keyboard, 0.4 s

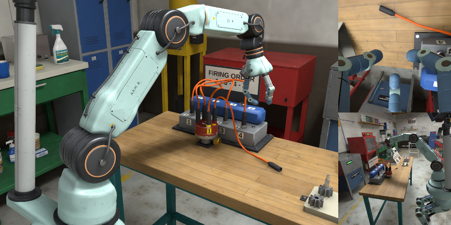R 317 370 1067, 23 96 -14, -30 20 93, 41, tips 0 -28 147, 24 14 147, -24 15 147. Base. Camera 1392, -1 36 93, 100 2 0

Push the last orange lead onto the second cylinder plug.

> d16 f83 s52 k16 q3 l2
